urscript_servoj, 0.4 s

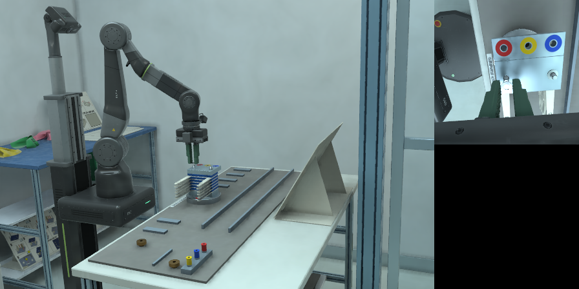R joints -22 14 111 0 55 113, 386 61 159, 0 -1 -100, 100 -1 0, 16. Torso joints 468. Base. Camera 1190 -1470 585, -41 89 -21, 91 41 -4
servoj([-0.3870, 0.2473, 1.9294, -0.0083, 0.9627, 1.9732])
rq_move(219)
set_torso([0.468])
set_base([0.000, 0.000, 0.0000])

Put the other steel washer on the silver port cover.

servoj([-0.3996, 0.2494, 1.9323, -0.0023, 0.9567, 1.9829])
rq_move(222)
set_base([0.000, 0.000, 0.0005])
